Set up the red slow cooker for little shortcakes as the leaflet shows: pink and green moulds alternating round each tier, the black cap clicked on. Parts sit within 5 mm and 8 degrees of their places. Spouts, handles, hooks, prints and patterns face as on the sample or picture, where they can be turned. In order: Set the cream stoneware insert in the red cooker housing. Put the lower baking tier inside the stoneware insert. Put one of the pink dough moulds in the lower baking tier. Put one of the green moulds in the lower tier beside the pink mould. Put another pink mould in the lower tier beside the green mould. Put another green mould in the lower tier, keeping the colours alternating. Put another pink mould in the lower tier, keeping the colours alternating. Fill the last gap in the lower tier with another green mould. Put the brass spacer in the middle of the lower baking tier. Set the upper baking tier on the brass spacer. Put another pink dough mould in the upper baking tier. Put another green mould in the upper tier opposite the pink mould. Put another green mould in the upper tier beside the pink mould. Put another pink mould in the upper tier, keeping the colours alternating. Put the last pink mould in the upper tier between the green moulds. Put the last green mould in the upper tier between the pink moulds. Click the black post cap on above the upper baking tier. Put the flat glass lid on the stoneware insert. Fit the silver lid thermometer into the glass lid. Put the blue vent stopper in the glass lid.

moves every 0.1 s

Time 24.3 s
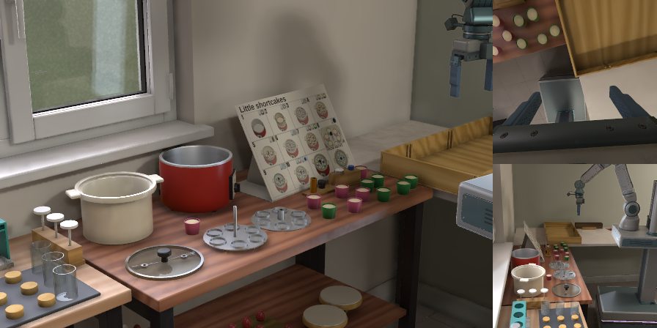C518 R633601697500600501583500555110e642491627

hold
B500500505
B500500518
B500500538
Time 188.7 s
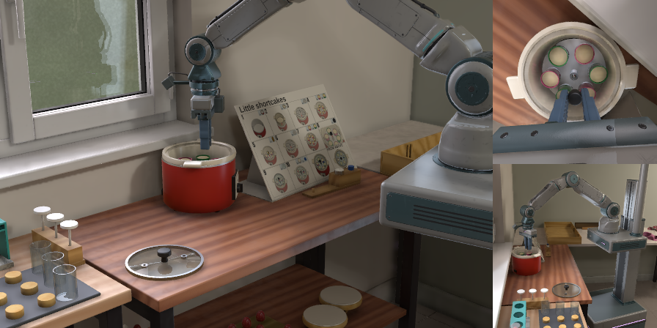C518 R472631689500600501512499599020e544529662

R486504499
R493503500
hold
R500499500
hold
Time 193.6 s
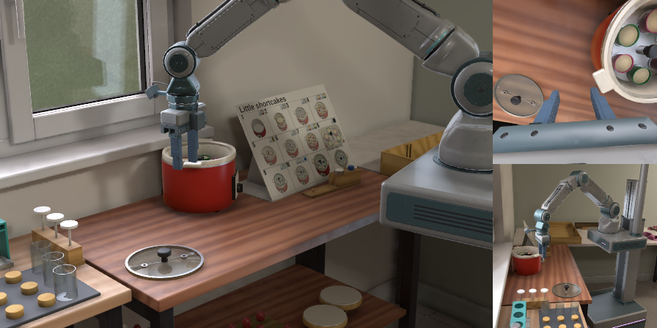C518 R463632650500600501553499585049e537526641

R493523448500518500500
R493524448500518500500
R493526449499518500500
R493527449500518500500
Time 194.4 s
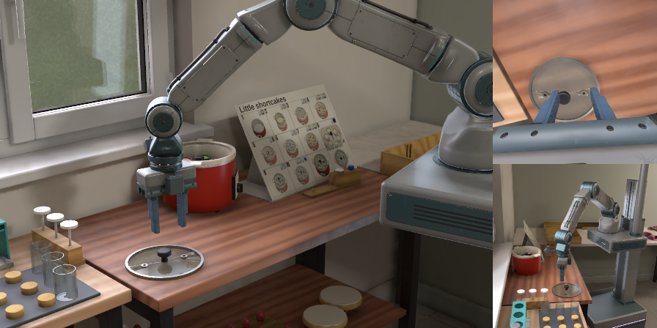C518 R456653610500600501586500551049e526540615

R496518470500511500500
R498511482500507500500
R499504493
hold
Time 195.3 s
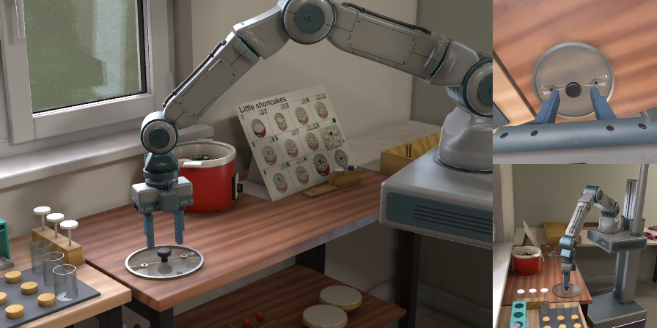C518 R455657604500600501590500543049e524545608

R498520499
R500517499
R500509500
R500504500
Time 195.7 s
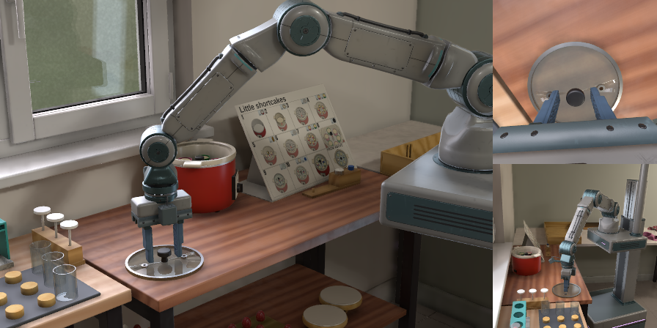C518 R454664603500600501590499543049e522550608

hold
R501500500500500500460
R500499500500500500460
R500499500500500500460
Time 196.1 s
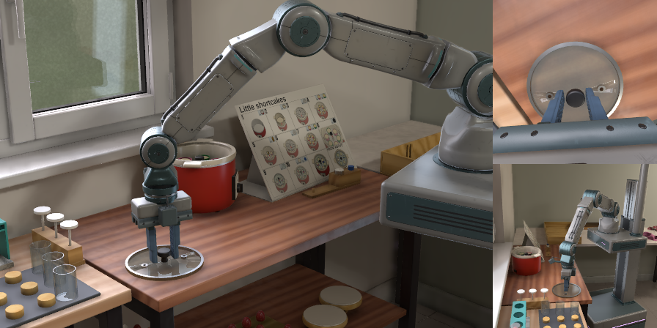C518 R454664603500600501590500543027e522551608

R500499500500500500473
hold
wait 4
R500493501
R500485501
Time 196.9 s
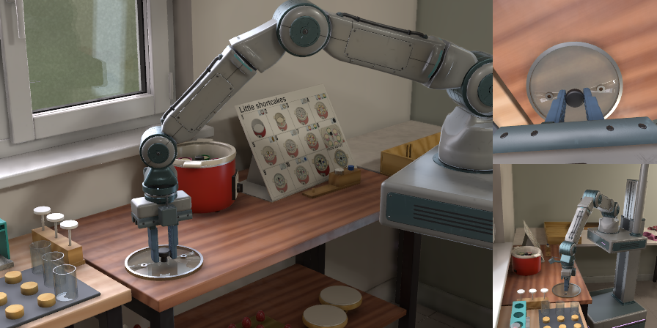C518 R454664603500600501590499543027e522550608

R501471506500497501500
R502460512500494500500
R503453524500489500500
R505454533500486500500
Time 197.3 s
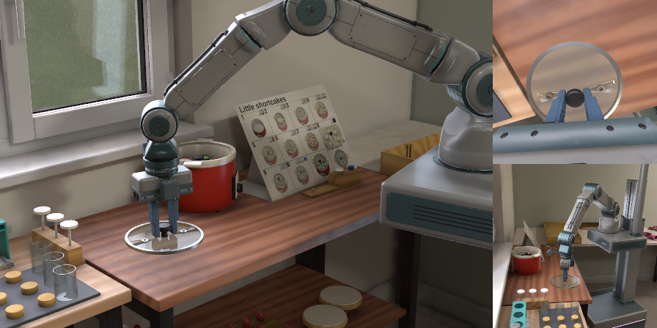C518 R455650608500600501587500550027e526540611

R506459541499484500500
R507463544499484499500
R508469548500484499500
R508472550500484500500
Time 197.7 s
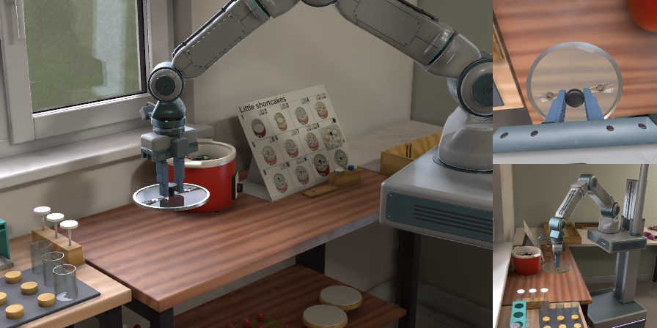C518 R458635625500600500573500568027e532529623

R508475551500484500500
R508478553500484500500
R508483554500483500500
R508486556500484500500
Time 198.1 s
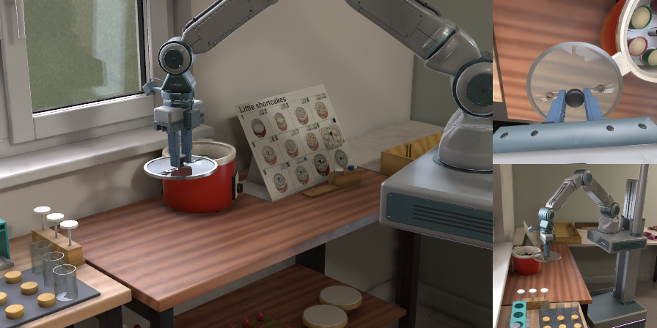C518 R462626646500600501556500583027e537524636

R507488556500484500500
R508491557500484500500
R508495556500484500500
R508497556500484500500
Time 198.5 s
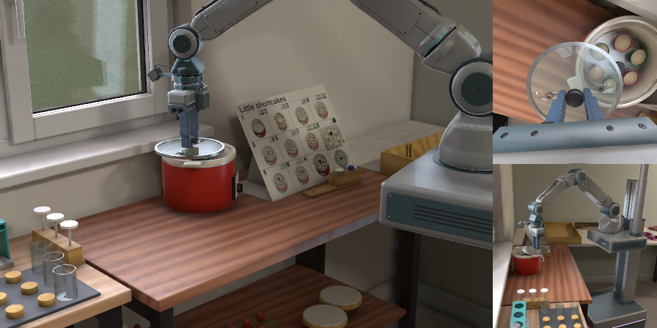C518 R466623668500600500537500593027e541524648

R507498549500486500500
R506500540500489500500
R504501529500492500500
R502500520500494500500e503506514
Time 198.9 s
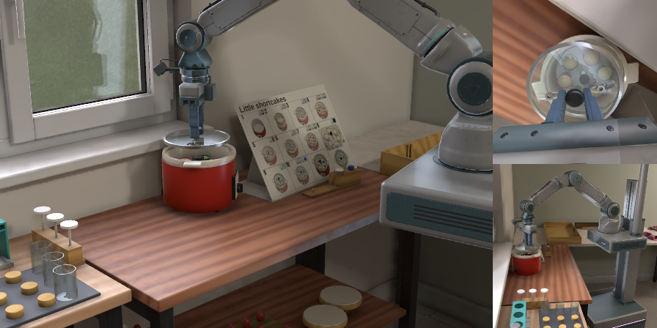C518 R468623685500600500521500598027e543527658

R501499511
R501499506500499500500
hold
hold
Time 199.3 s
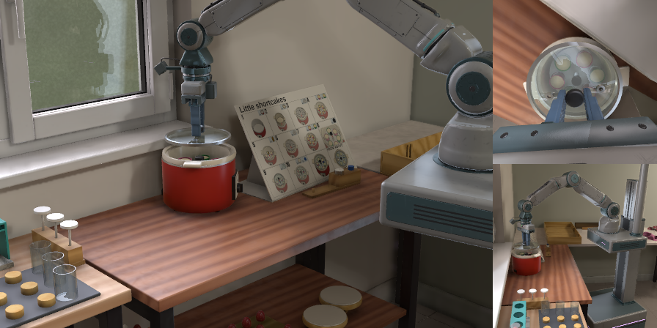C518 R469623689500600500518500598027e544528660

hold
R501506501501500500500
R502513501
R502519501
R501520501
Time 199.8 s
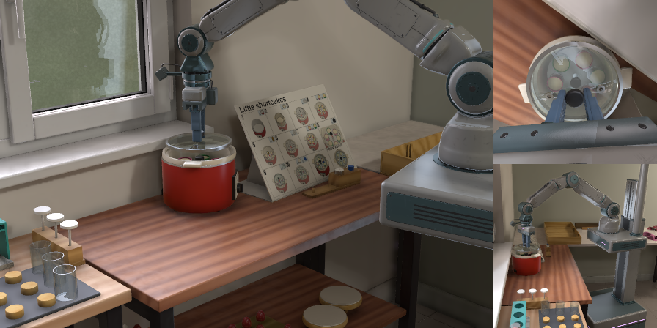C518 R469627689500600501518499598027e543530660

R501517501
R501513500500500500512
R500506500
hold
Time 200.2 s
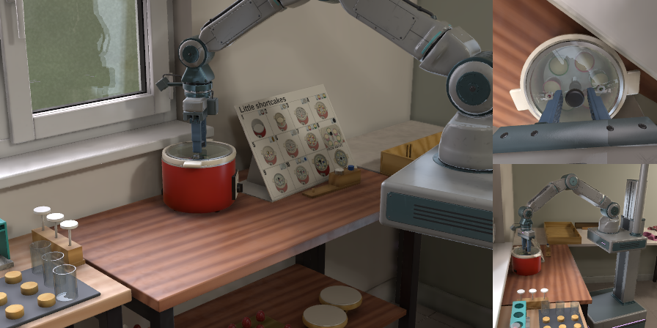C518 R469632689500600501518499598039e541532661

hold
hold
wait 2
R500492500
R501484500
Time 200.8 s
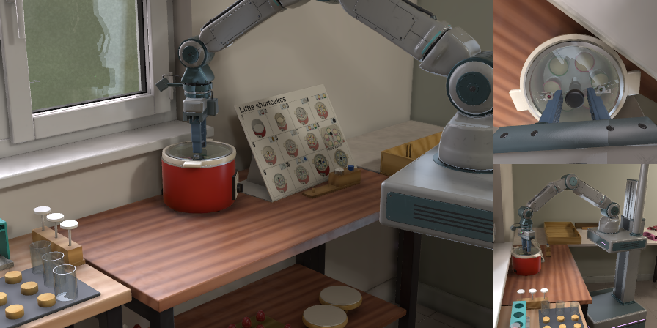C518 R469633689500600501518499598039e542532661

R505473501
R512469502
R527472506
R543480509
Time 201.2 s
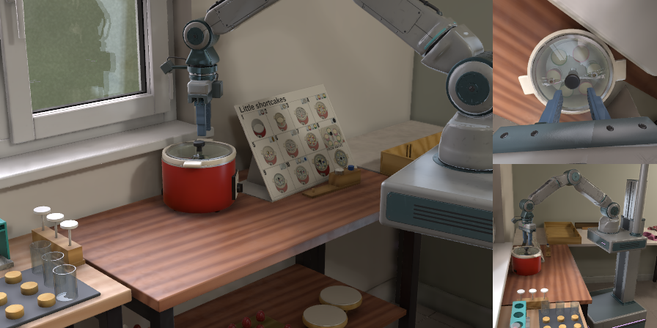C518 R474621690500600501518499598039e547524660

R555492513
R559501514
R559510514
R557514514
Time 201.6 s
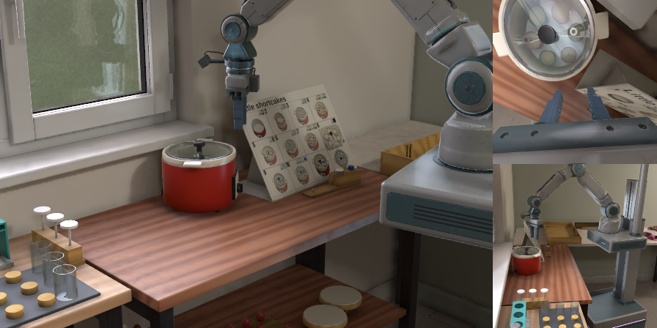C518 R494620694500600501518499598039e561512661

R556518515
R556521516
R555524517500501500500
R552525517
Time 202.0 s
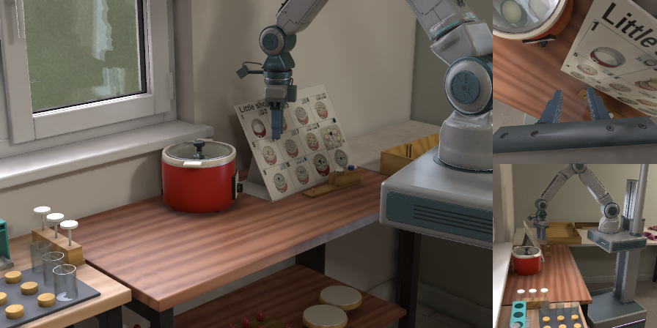C518 R519629700500600501518499598039e570508665

R550525518
R548526519
R548528521
R548530522
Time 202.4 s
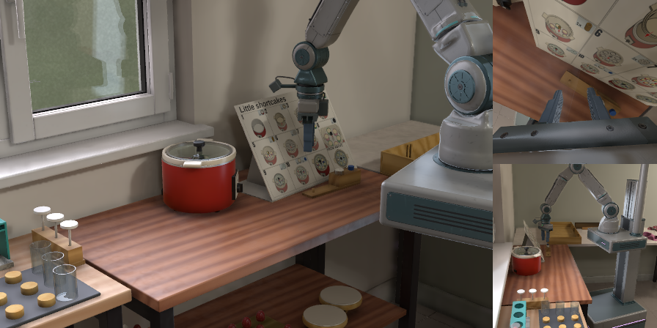C518 R539639707500600501518499598039e577510673

R545530523499500500500
R540527522
R529521518
R518513511
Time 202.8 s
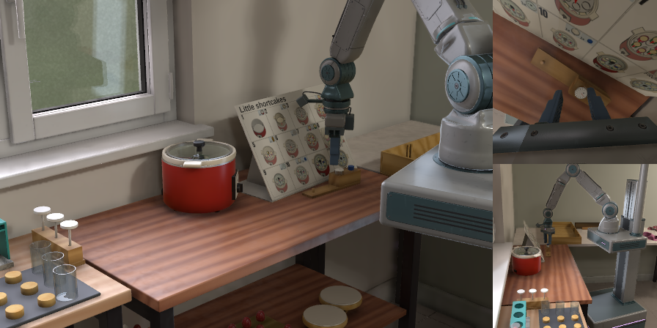C518 R555650716500600500518500598039e583516683

R508506505
hold
hold
hold
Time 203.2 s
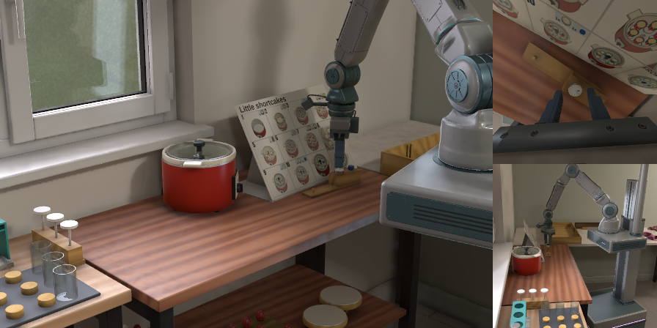C518 R557652717500600500518500598039e584517684

R500506500
R500513500
R500517500
R500515500
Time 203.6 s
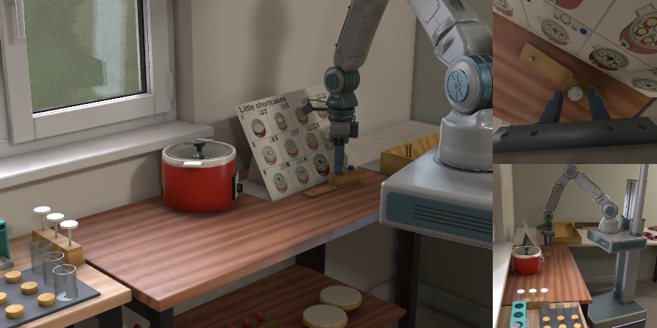C518 R557656717500600500518500598039e582519686

R500509501
hold
hold
R500502500500501501482
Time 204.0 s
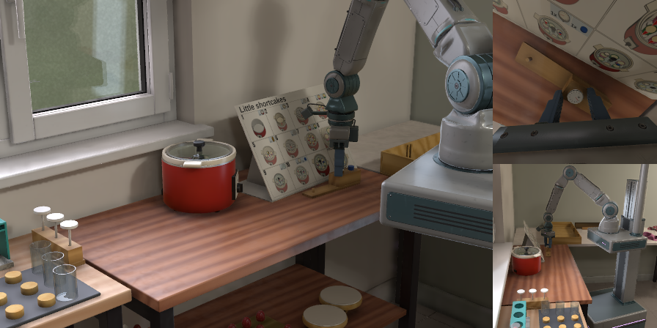C518 R557658717500600500518499598038e581521687

hold
R500502499500500500500
hold
hold
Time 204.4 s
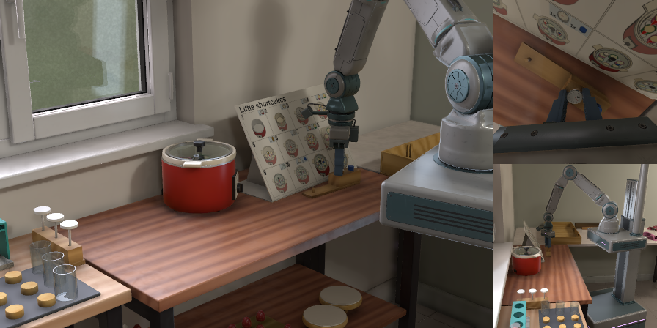C518 R557658717500600501519499598024e581521686

R500502500499500500496
hold
R500502499
hold
R499501499500500500500
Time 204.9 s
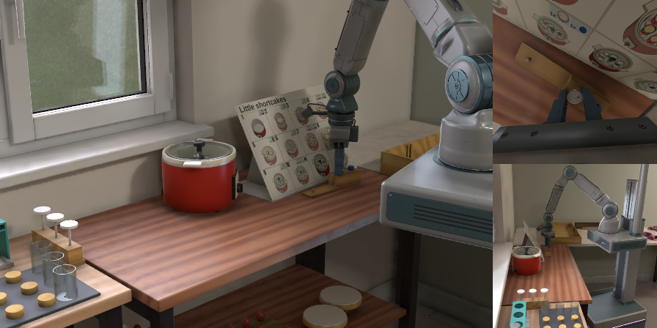C518 R557658717500600501519499598024e581521687

R499495499
R499487500
R500477500
R498471499500501500500
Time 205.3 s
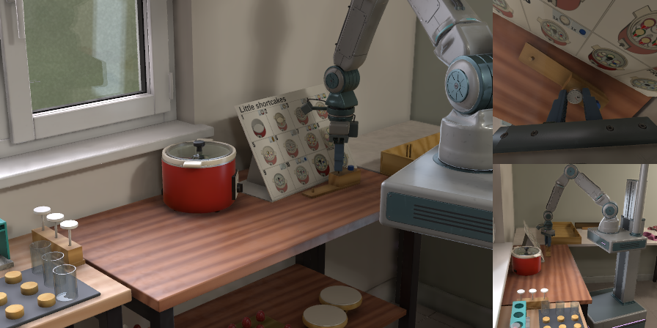C518 R557653717500600501519499598024e583517684

R491467496500505500500
R482466492500510500500
R471468486500516500500
R463472482500519500500
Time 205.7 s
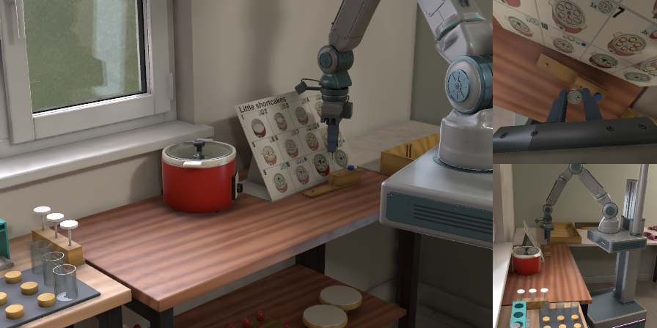C518 R551640714500600501531499595024e583509676

R458477480500521500500
R456480480500521500500
R455483479500521500500
R455484479500521500500
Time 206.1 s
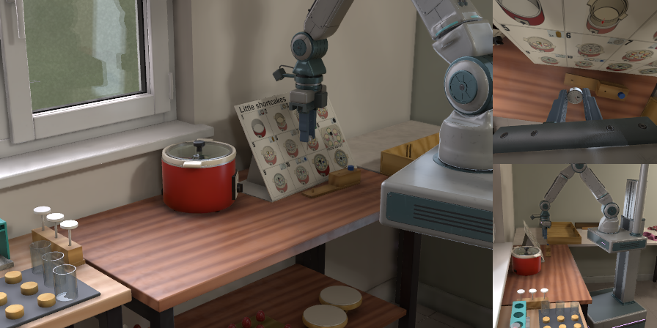C518 R533632706500600501557499582024e574506666

R455486479500521500500
R454487479500521500500
R454489479500521500500
R453490479500521500500e478507485
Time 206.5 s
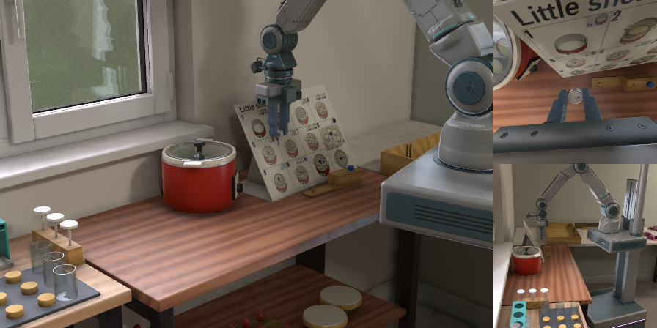C518 R515626698500600501578499562024e564507658

R453491479500521501500
R453492479500521501500
R453493478500522500500
R452494478500521500500
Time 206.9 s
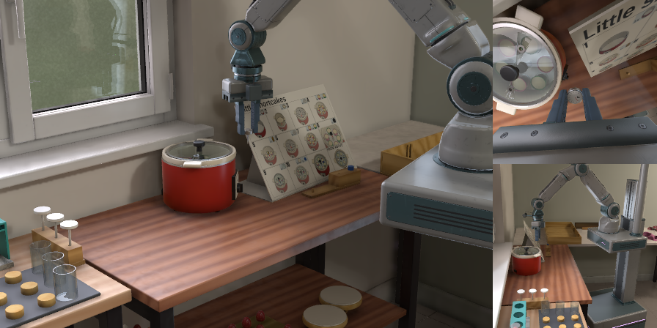C518 R496623690500600501593500537024e554511652

R452495478500521500500
R453496479500521501500
R457498481500519500500
R463500484500516500500
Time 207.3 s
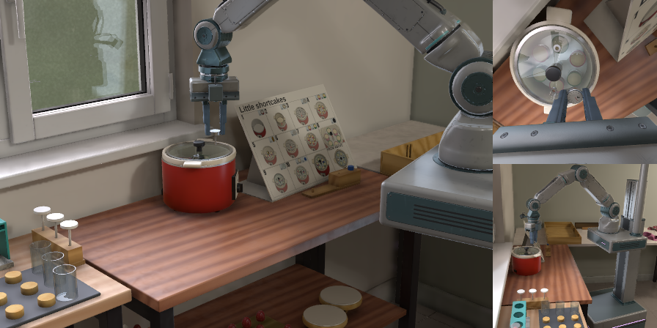C518 R477621682500600501600500509024e544519645

R473501488500512500500
R481501492500509501500
R490500497501505501500
R495500499500503500500
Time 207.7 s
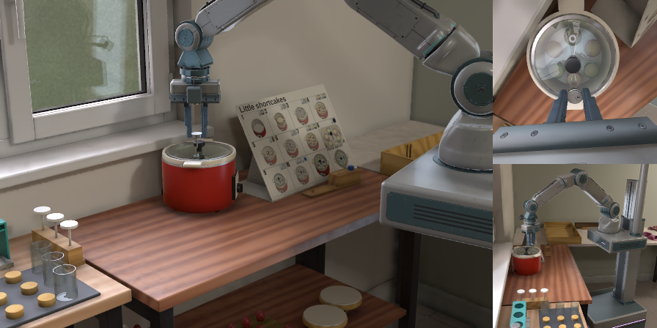C518 R468621679500600501600500496024e539524643

R498499499500501500500
hold
hold
hold
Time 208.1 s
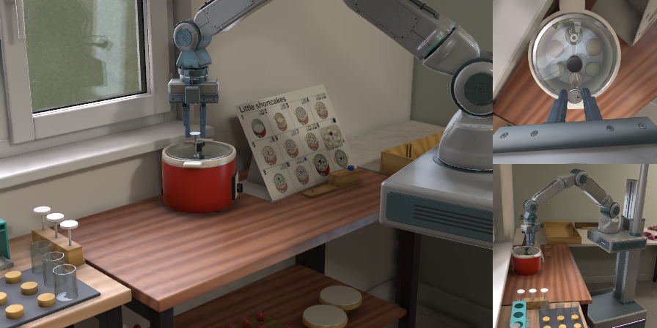C518 R468621678500600501600500495024e539524643

R500500500
R500503500
R500507499500501500500
R501511499
R501513500
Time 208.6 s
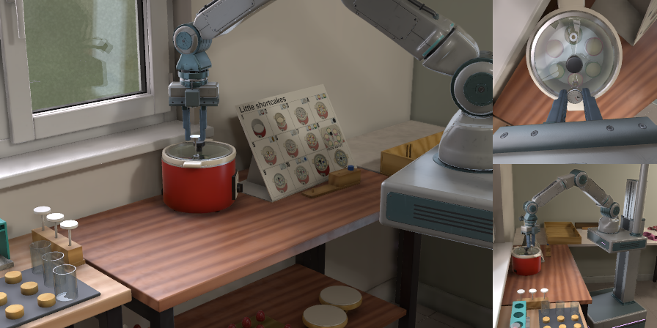C518 R468624678500600501600500494024e538525643

R501515500
R500518500
R500517500
R500514501
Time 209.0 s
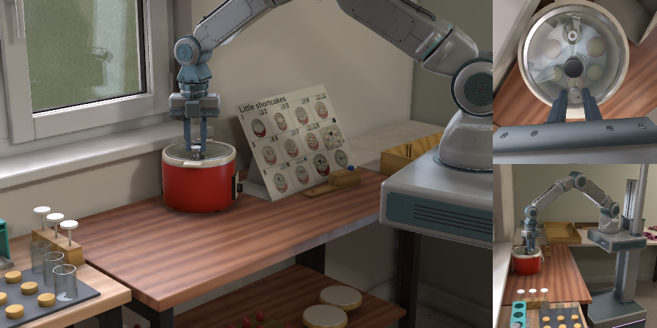C518 R468630678500600501600500494024e536528643

R500509501500500500510
R500504501
hold
hold
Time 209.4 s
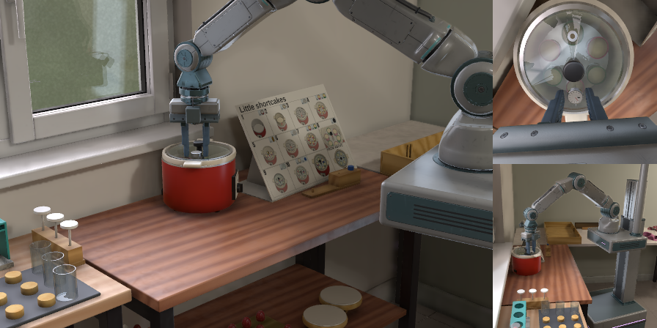C518 R468633678500600501600500494034e535530644

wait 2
R500493500
R501484500
R507474503500499501500
R515471507500497500496
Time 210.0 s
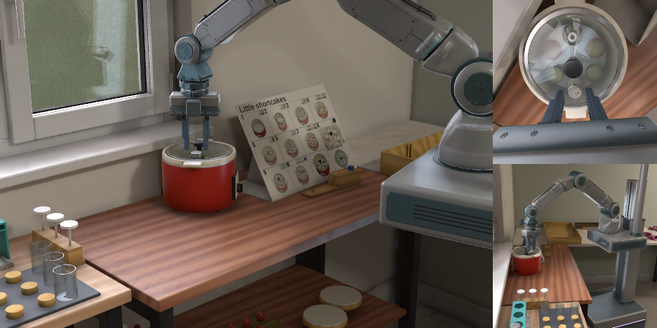C518 R468627679499600501600501495034e537526643

R531475514500494500500
R544483519500491500500
R553494523500490500500
R555502525500489500500
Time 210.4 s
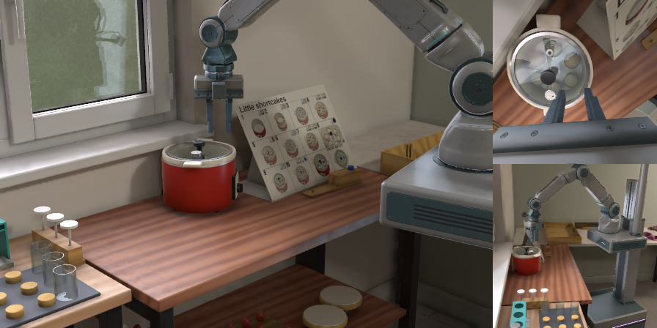C518 R484620685499600501600501505030e548515646

R555510525500488500500
R555513524499488500500
R555516524499489500500
R553518524500489500500
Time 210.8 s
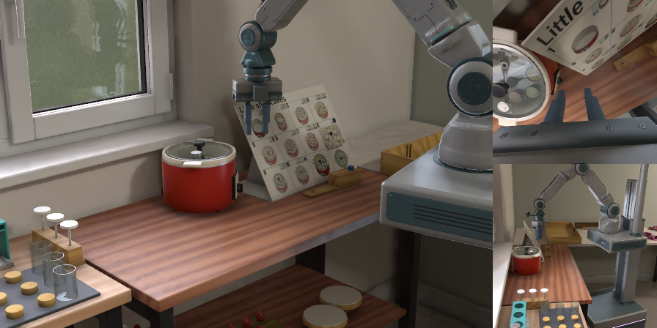C518 R504624693498600500598501519030e559509653

R553520524500489499500
R552521525500488499500
R549521524500489500500
R547521523500489500500
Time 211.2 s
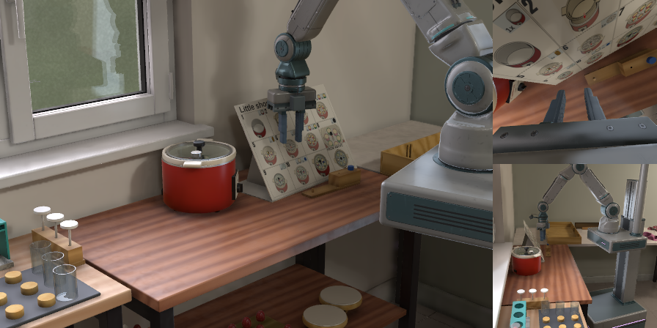C518 R527633704499600500593501536030e567508662

R548521524500489500500
R549523525500489500500
R550524527500489500500
R550524527500489500500
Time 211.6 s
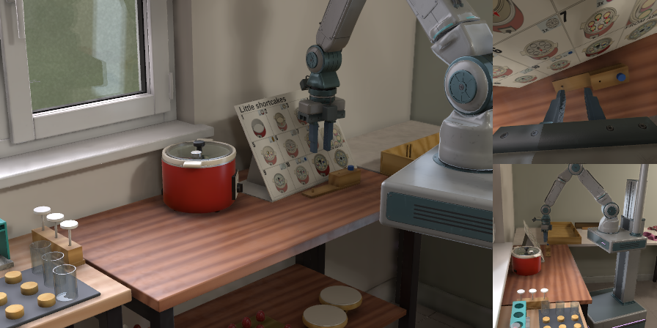C518 R547643713499600500587501550030e575511673

R547523527500489500500
R542521524500490500500
R530516518500493500500
R518510512500496500500
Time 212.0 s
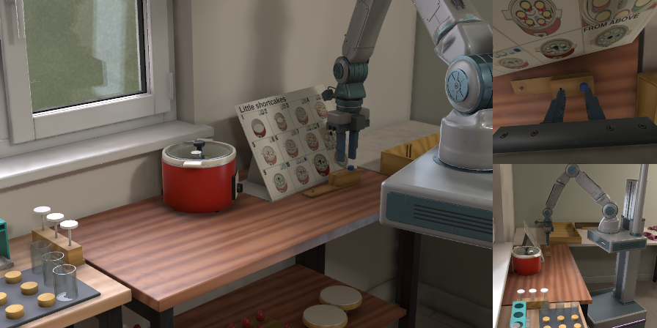C518 R564651722499600500579501561030e585516684

R508504505500498500500
hold
R500500500
hold
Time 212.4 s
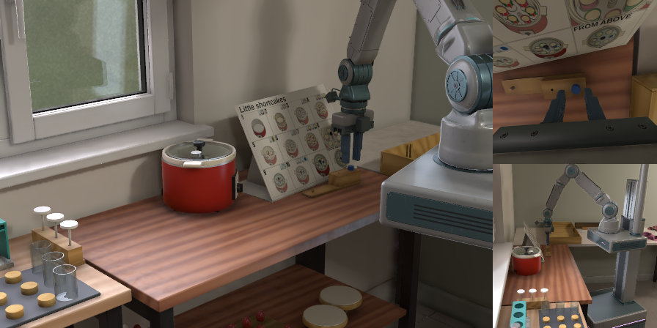C518 R566652724499600500578501563030e586517685

hold
R500506501
R501513501
R501517501
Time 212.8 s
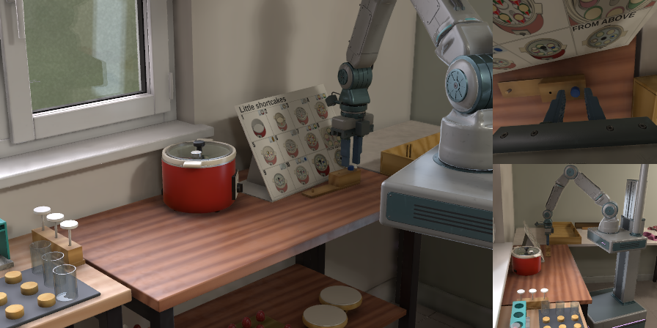C518 R566655724499600499578501563030e586519687

R501515501
R500509501
hold
R500503500500500500482
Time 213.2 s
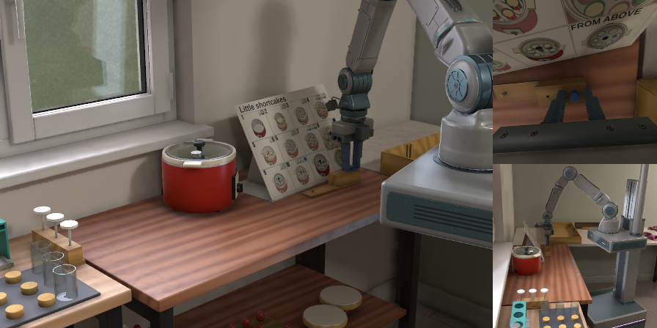C518 R566658724499600500578501563030e585521689

hold
hold
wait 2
R500503500500500500496
hold
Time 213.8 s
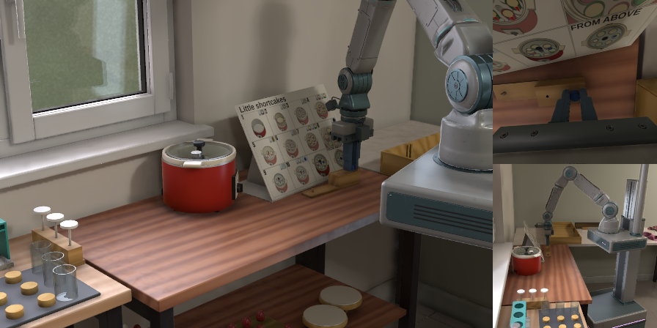C518 R566658724499600500578500563015e584521688

hold
R500497500
R499489500
R497480499500501500500
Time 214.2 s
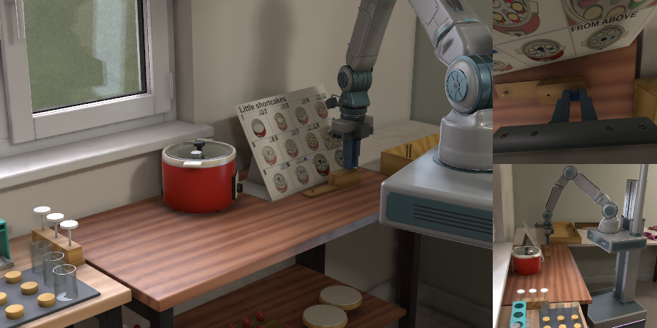C518 R566655724499600500578501563015e585520688

R493473496500502500500
R481468491500505500500
R469465486499509500500
R459468480499511500500
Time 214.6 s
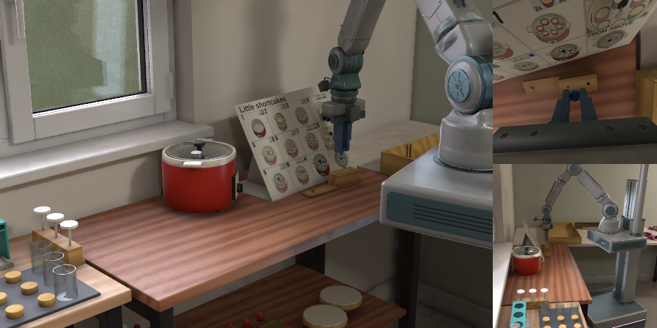C518 R557642720499600500583501555015e583512679

R454472477500512500500
R452477475500512500500
R450479476500512500500e479493475
R449482476500512500500e479497478
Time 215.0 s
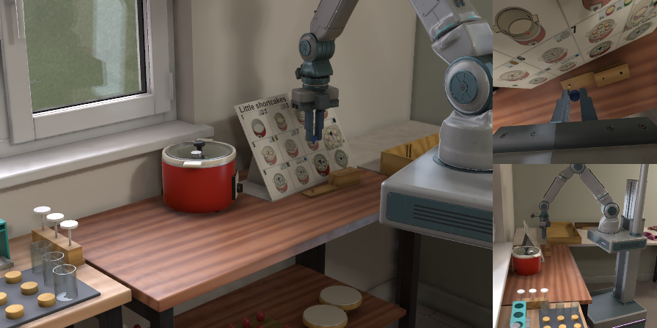C518 R537633711499600500591501541015e574508668

R449484476500512500500
R449486477500512500500
R450487480500512500500
R448488482499512500500
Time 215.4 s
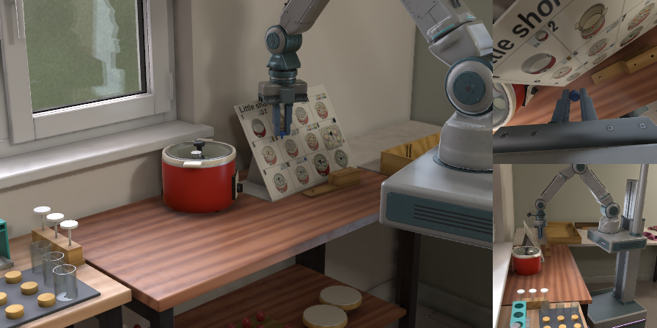C518 R517627703499600500597501525015e565508660

R446489483500512500500
R445491486500512500500
R446493490500511500500
R446495495500511500500
